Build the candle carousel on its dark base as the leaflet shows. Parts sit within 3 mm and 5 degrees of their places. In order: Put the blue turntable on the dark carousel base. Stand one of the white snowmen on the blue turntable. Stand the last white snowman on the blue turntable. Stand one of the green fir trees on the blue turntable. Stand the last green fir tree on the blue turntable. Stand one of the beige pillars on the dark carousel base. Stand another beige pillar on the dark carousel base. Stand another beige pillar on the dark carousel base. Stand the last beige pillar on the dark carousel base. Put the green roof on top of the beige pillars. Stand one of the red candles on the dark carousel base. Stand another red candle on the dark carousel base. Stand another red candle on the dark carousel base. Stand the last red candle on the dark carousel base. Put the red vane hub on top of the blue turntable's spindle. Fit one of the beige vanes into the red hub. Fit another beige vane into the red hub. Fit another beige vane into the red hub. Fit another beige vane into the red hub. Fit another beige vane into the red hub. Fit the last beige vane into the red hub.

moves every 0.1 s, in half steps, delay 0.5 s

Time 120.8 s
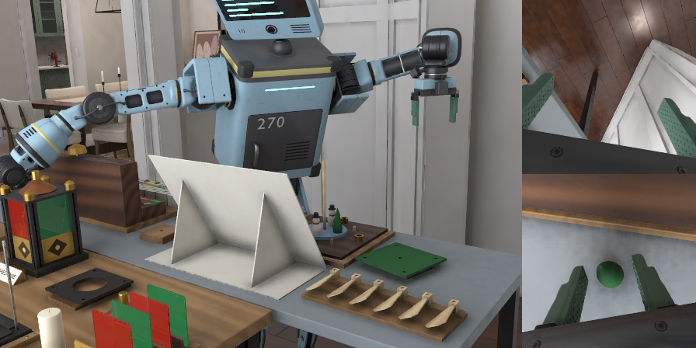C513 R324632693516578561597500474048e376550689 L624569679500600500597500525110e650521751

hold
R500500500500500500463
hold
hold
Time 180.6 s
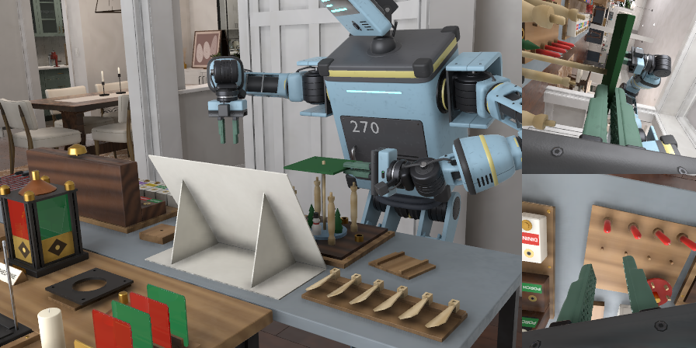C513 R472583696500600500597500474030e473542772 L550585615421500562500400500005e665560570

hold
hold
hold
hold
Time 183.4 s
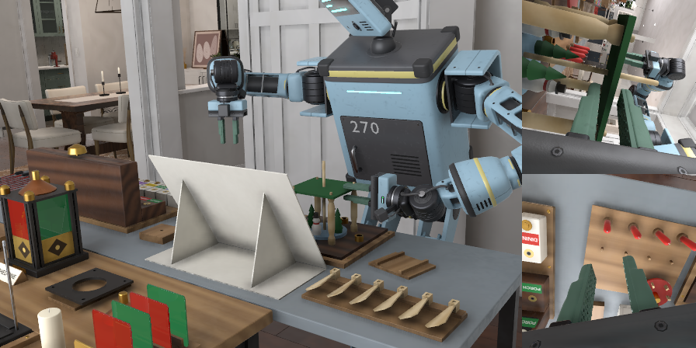C513 R472583696500600500597500474030e473543772 L550599615421499562501400500019e662567571

R558540451500496500500 L554498455493500501500
R573552438500494500500e465510422 L551494452470502503500
R583558432500494500500e462514405 L543490454445504504500
R585558428500494500500e465522387 L538486454424512505500
R584560430501494498500 L538484450412518506500
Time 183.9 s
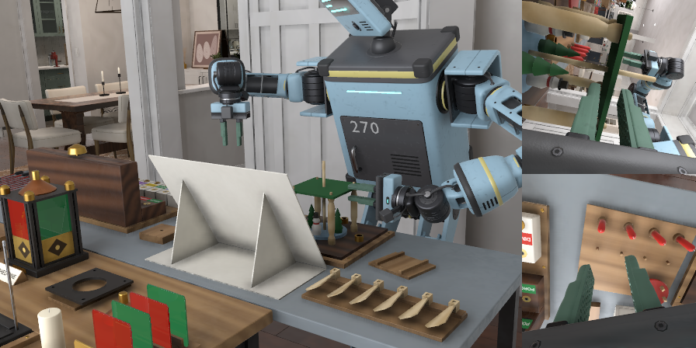C513 R475585693499600500597501475034e472543770 L554599612421499562501400500019e665566572

R571560442498494499500 L539482448408526506500e525430508
R553558457498496499500 L540482446409534504500
R529548477 L542480447413542499500
R511536492 L542482447415548496500
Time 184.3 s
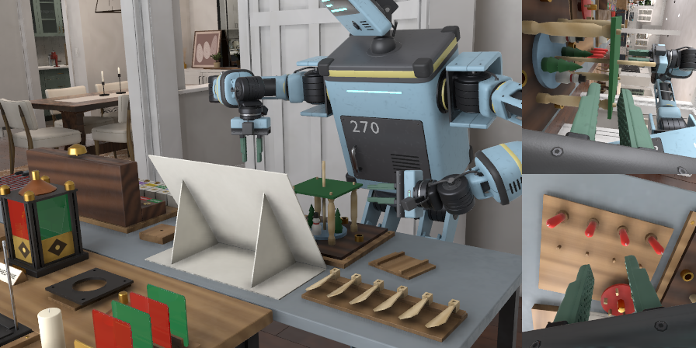C513 R492596679499600500598501479034e465545754 L564598602422516561504404529019e675557573

R501518498 L543480445419556493500
L544480444425562489500
L544478444431566486500
L544476444435570483500e478464496
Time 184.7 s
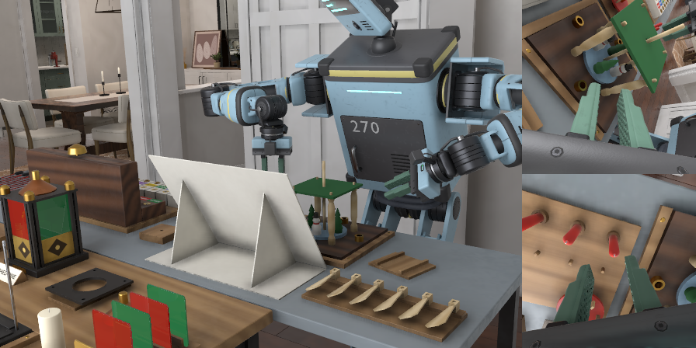C513 R506609668500600501599500483034e461553732 L573594590433553553520444581019e681543575

L545476444442574478500e476460495
L545474444448576474500e470462494
L541476449458572472500
L535478457467564472500
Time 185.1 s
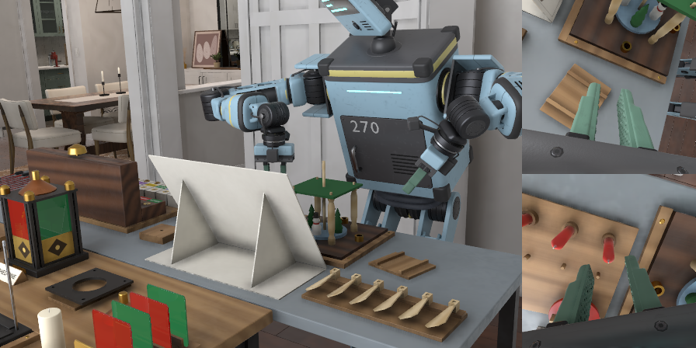C513 R506612668500600500598500483034e461555730 L583590578456582535555494584019e682535576

L524486470478546478500
L513492482487528485500
L506496492
L501498498499504497500
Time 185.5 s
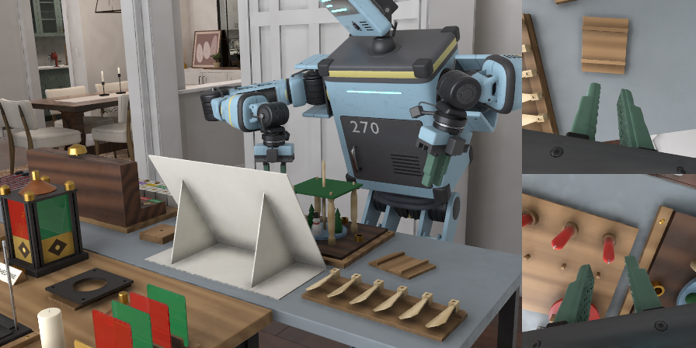C513 R506612668500600500598500483034e461556730 L593584565487599510593509536019e676526575

hold
hold
hold
R500508500
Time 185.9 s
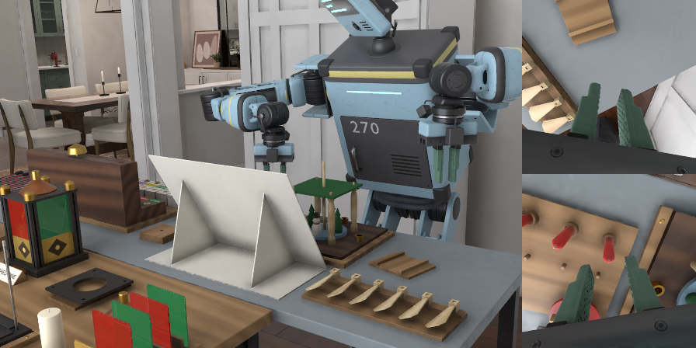C513 R506612668500600500598500483034e461555730 L597581560499600500599501512019e673524574

R500520500
R500534500
R499542502
R500536500
R500526500
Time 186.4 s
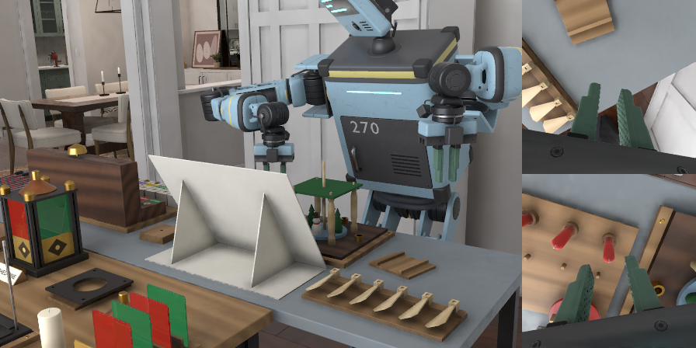C513 R506612668500600500598500483034e461555730 L597581560500600500599500511019e673524574

hold
R500504500
hold
hold
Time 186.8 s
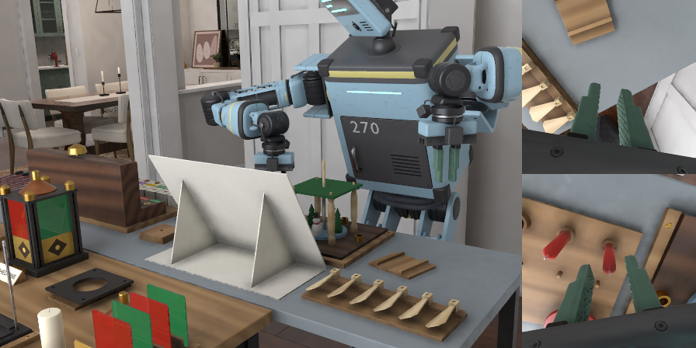C513 R506621668500600500598500483034e462559730 L597581560500600500599500512019e673524574

R500500500500498500466
hold
R500500500500500500500
hold
hold
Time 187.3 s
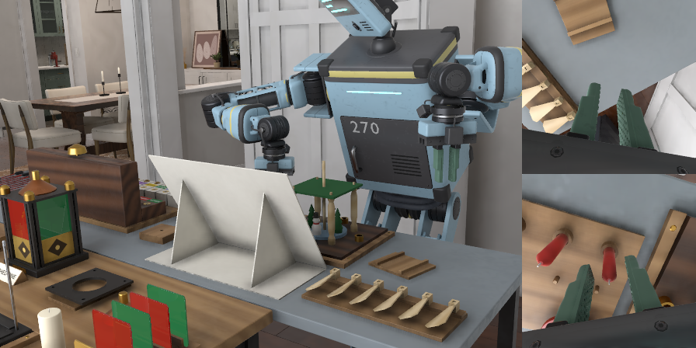C513 R506622668500600500599500483034e462560730 L597581560500600500599500512019e673524574

hold
R500490500
R500476500
R503456495500496500500
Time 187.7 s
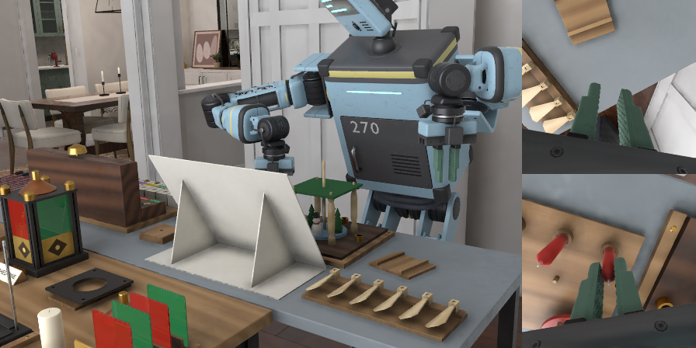C513 R506622668500600500599500483013e462560730 L597581560500600500599500512019e673524574

R507436486500488500500e496468476
R515424461500472500500e495460446
R527426433502456501500e502470411
R534448414502446501500e512482390
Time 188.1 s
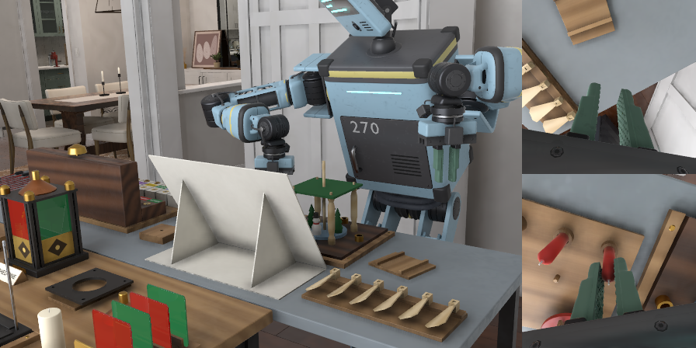C513 R506621668500600500599500483013e462560730 L597581560500600500599500512019e673524574

R538478405500446500500e518492391 L501500498
R534516419500456500500e521510412
R524548443498472499500e520526443
R512562468498484499500
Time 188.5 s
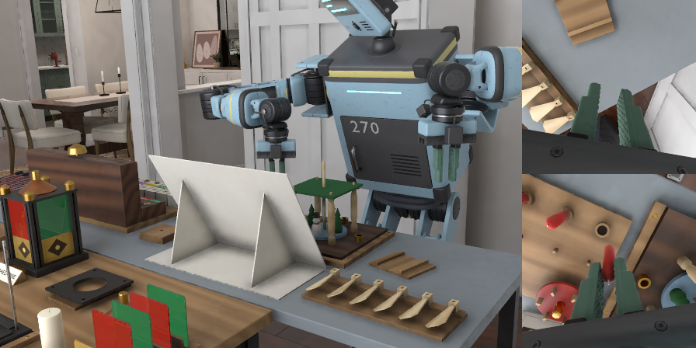C513 R509605659499600500600501503013e461553719 L597581560500600500599500512019e673524574

R504554488
R499532497
hold
hold
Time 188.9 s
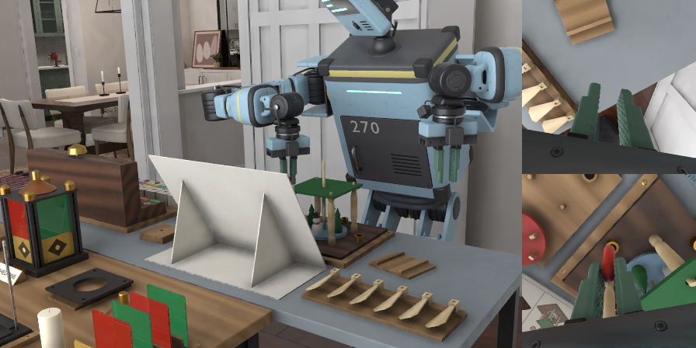C513 R516607642499600501594500535013e466554700 L597581560500600500599500512019e673524574

R500500500
hold
hold
R502504501
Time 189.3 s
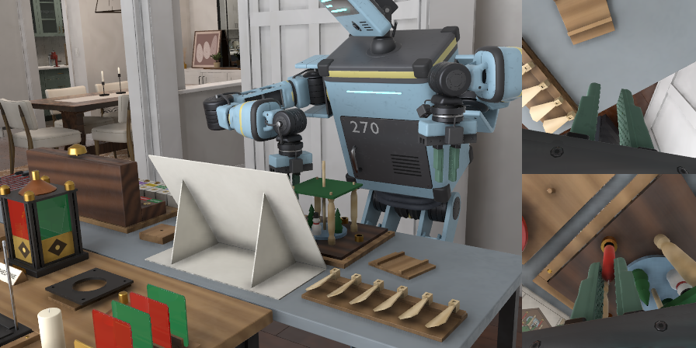C513 R517615641500600500592500538013e466558699 L597581560500600500599500512019e673524574

R502508501
R500510500
R500512500
R500514500
R500516500
R500516500
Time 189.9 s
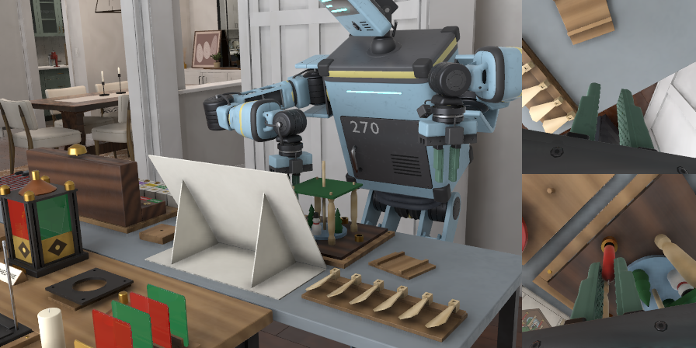C513 R517615641499600500593500538013e467559699 L597581560500600500599500512019e673524574

R500516500
R500518500
R500518500
R500514500
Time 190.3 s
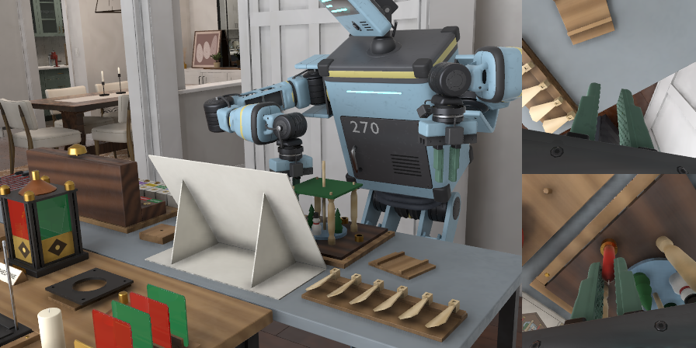C513 R517618641499600500593501538013e467560699 L597581560500600500599500512019e673524574

R500512500
R500506500
R500498500
hold
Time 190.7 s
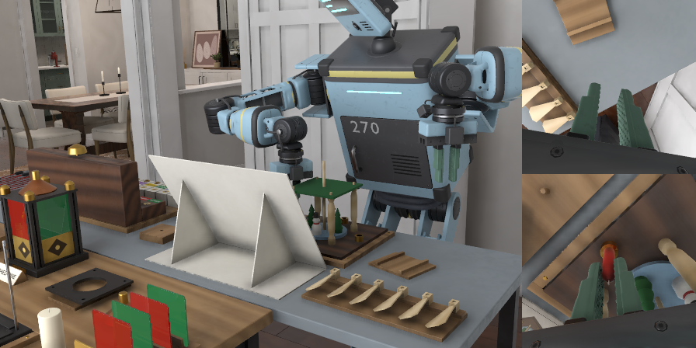C513 R517620641499600500593501538013e467561699 L597581560500600500599500512019e673524574

hold
hold
hold
R500498500500500500510
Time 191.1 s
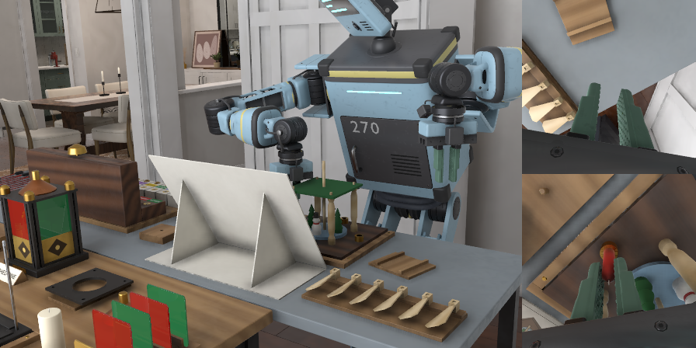C513 R517620641499600500593501538013e467561699 L597581560500600500599500512019e673524574

R500498500500500500509
hold
hold
hold
hold
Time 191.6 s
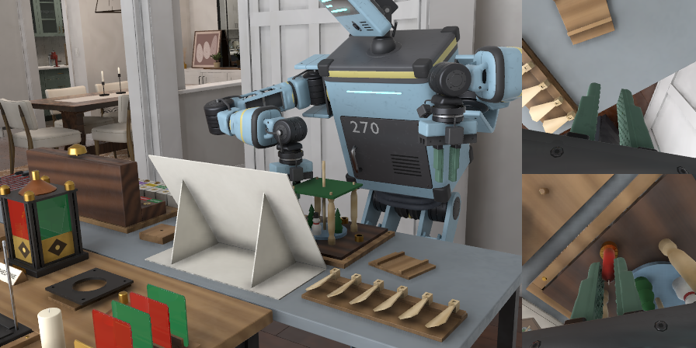C513 R517620641499600500593500538013e467561699 L597581560500600500599500512019e673524574

R500486500500500500512
R499468502
R498448504
R496438509500504500500e493462505
R483452530500514500500
R469474554500524500500
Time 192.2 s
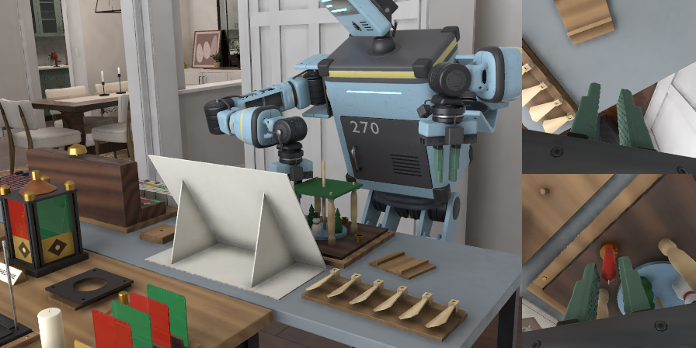C513 R517619641499600500593500538026e467561699 L597581560500600500599500512019e673524574

R451492581500534500500
R439496599500542500500
R436500607500546500500
R439502601500544500500
